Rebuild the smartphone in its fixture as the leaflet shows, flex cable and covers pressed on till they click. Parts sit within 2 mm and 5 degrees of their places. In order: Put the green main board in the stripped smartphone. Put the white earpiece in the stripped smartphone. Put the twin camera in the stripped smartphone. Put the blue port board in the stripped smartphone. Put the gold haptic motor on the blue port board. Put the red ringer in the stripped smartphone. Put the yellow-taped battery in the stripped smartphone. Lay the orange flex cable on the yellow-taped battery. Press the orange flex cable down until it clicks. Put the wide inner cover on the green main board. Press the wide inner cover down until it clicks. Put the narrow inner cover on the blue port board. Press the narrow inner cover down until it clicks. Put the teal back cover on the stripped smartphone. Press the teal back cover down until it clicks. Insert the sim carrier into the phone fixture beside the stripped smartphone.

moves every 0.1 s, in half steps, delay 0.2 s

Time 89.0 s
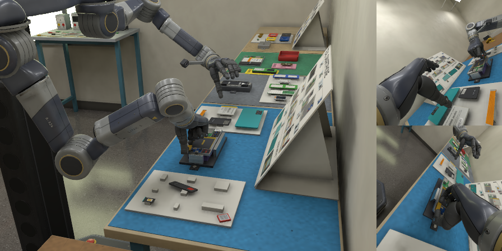C523 R495622489507600506530492595011t517528607i518563608m507545564r490542558l479540553e424614468 L525602563522564426482577561096t515512623i521394624m504394625r487393622l472396602e456544638

R495498498
R494498497
R494500497
R496500497497500504500
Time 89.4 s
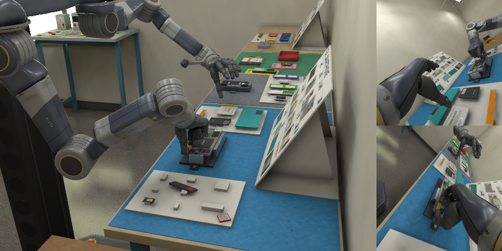C523 R495622489507600506530492595011t517528607i518563608m507545564r490542558l479540553e423614468 L526602563522564426481577561096t515512623i521394624m504394625r487393622l472396602e456544638

R497500499494500510500
R499500498494500510500
R499500498494500510500
hold
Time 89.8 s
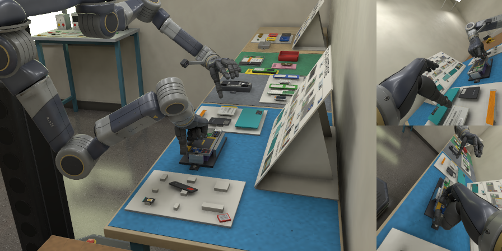C523 R494622489504600504530495595011t517528607i518564609m507545564r490542558l479540553e425614468 L525602563522564426481577561096t515512623i521394624m504394625r487393622l472396602e456544638

R497498499499500503500
hold
hold
Rt500502499i501496498l500499500
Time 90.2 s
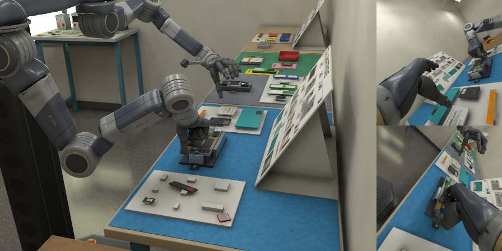C523 R494623489499600501530499595011t517528607i518564609m507545564r490542558l479540553e427613468 L526602563522564426481577561096t515512623i521394624m504394625r487393622l472396602e456544638

Rt500501500i500499500l500499500
Rt500499500i500501500l500501500
Rt500497500i500502500l500501500
Rt500496500i500504500
Rt499496500i499506500m500499503r500500502l500500502
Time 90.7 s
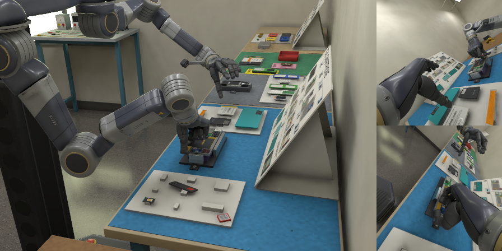C523 R494622489499600501530499595012t517528607i518564609m507545564r490542558l479540553e427613468 L525602563522564426482577561096t515512623i521394624m504394625r487393622l472396602e456544638

R497500499i499505499m500499506r500498503l500500503
Rt500499499m500500506r500499506l500499503
R497498499i500500499m500500506l500500503
R497490499r500500504
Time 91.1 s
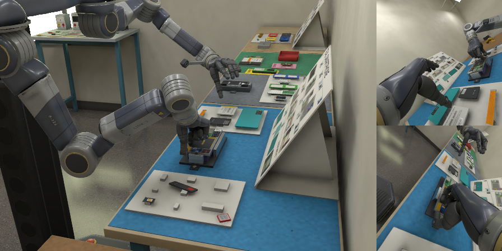C523 R494623489499600501530499595018t517523607i517570608m507544568r490540560l478540555e427613468 L525602563522564426481577561096t515512623i521394624m504394625r487393622l472396602e456544638

R497482499m500499503l500500502
R499476498r500500502
R499474498
R497482499l501499502
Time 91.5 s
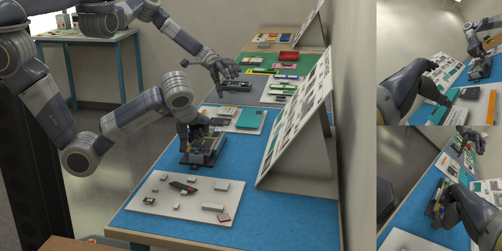C523 R494620489499600501530499595018t517524606i517570607m507543573r490540565l478540558e428612468 L525602563522564426481577561096t515512623i521394624m504394625r487393622l472396602e456544638

R497492499
hold
hold
R503494480500508500500
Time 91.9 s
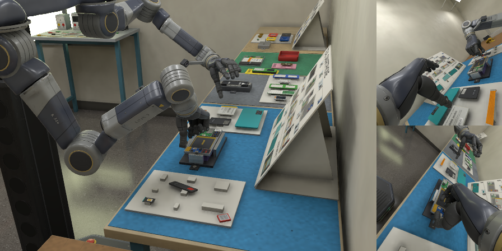C523 R494617489499600501530499595018t517524606i517570607m507543574r490540566l479539560e430611468 L525602563522564426481577561096t515512623i521394624m504394625r487393622l472396602e456544638

R509490457500518500500
R516494428500532500500
R521500405499542498500
R525504394499546498500
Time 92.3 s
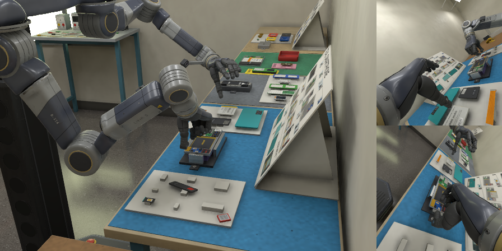C523 R496616482499600501539499592018t517524606i517570607m507543574r490540566l479539560e430611466 L525602563522564426481577561096t515512623i521394624m504394625r487393622l472396602e456544638

R525504394500546500500
R525504394500546500500
R525504394497546499500
R525504394497548499500
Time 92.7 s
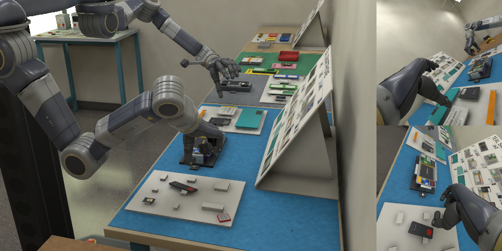C523 R502617460499600502568499573018t517524606i517570607m507543574r490540566l479539560e430610462 L525602563522564426482577561096t515512623i521394624m504394625r487393622l472396602e456544638

R525504394499548498500
R524504396499546498500
R524506401497544499500
R517516423497534499500
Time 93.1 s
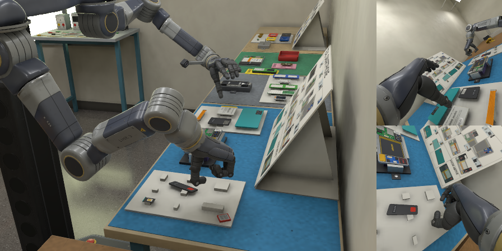C523 R509618436500600501590499544018t517524606i517570607m507543574r490540566l479539560e432608456 L525602563522564426481577561096t515512623i521394624m504394625r487393622l472396602e456544638

R509530450497522499500
R506534477
R501530493
R497520499500500500500
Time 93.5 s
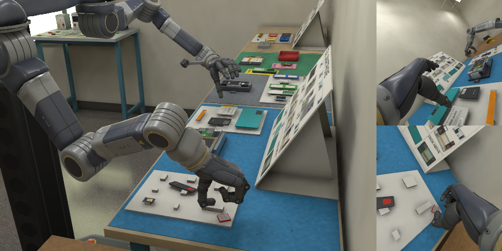C523 R513623421500600500597500523018t517524606i517570607m507543574r490540566l479539560e434606453 L525602563522564426481577561096t515512623i521394624m504394625r487393622l472396602e456544638

R496512500
hold
R498500501
hold
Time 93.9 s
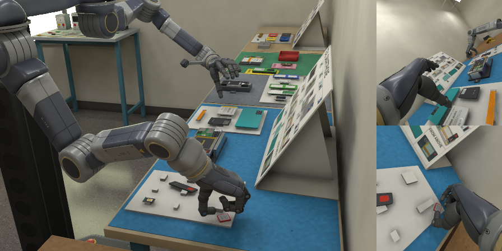C523 R513627421500600500597500523018t517524606i517570607m507543574r490540566l479539560e432607453 L525602563522564426481577561096t515512623i521394624m504394625r487393622l472396602e456544638

hold
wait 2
R499506498
R498514496e502502508
R496516497
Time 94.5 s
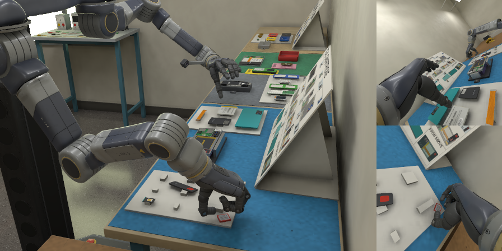C523 R513627421500600500597500523018t517524606i517570607m507543574r490540566l479539560e432607454 L525602563522564426481577561096t515512623i521394624m504394625r487393622l472396602e456544638

R498512501
hold
hold
hold
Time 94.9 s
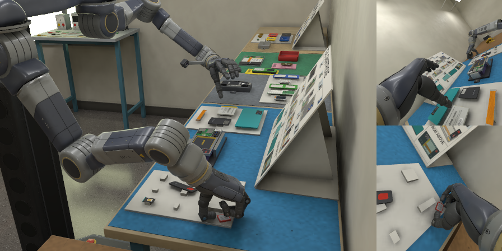C523 R513630421500600500597500523018t517524606i517570607m507543574r490540566l479539560e432608455 L525602563522564426481577561096t515512623i521394624m504394625r487393622l472396602e456544638

R497500499t500505500i500495500
hold
Ri500495500
Ri500495500
Rt500501500i500495500
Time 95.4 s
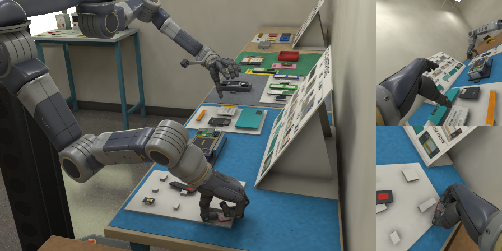C523 R513630421500600500597500523012t517528606i517566608m507543574r490540566l479539560e432608455 L525602563522564426481577561096t515512623i521394624m504394625r487393622l472396602e456544638

Rt500499499i500499499
Rt500502499i500498498m500500498r500500498l500500498
Rm500500497r500500497l501500497
R497496499t501504499i501496499m500500497
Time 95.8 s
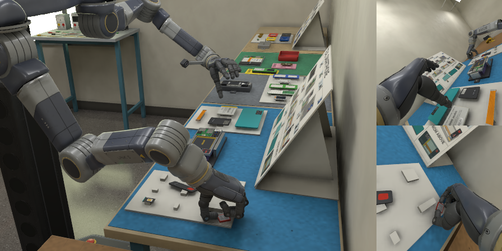C523 R513630421500600500597500523011t517527606i518563608m507543574r490540566l479539560e432608455 L525602563522564426481577561096t515512623i521394624m504394625r487393622l472396602e456544638

R497490499m500500497r500500497l501500497
R497482499i501495499m500500497r500500497
R497476499m500500497l500500498
R497480499m500500497r499500497l500500498
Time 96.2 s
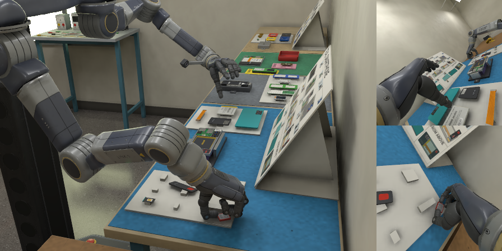C523 R513629421500600500597500523010t518528607i518564608m507543570r491540562l479539556e432608455 L525602563522564426481577561096t515512623i521394624m504394625r487393622l472396602e456544638

R499488498
Rt499503498m500501498r500501498l500501498
R498500501
hold
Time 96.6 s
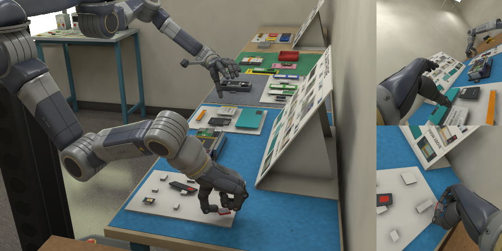C523 R513626421500600500597500523010t518528607i518564608m507543566r490540559l479539554e433607454 L525602563522564426481577561096t515512623i521394624m504394625r487393622l472396602e456544638

Ri501495497m500500499l501499501
hold
hold
Ri500495498
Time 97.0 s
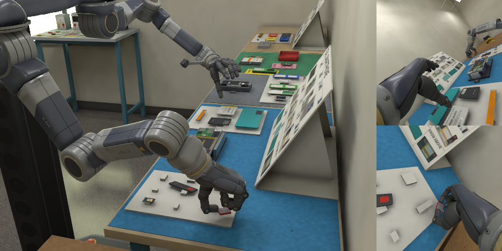C523 R513626421500600500597500523010t518529607i518564608m507544565r491541558l479539553e433607454 L525602563522564426481577561096t515512623i521394624m504394625r487393622l472396602e456544638

Rt500502499
hold
hold
hold
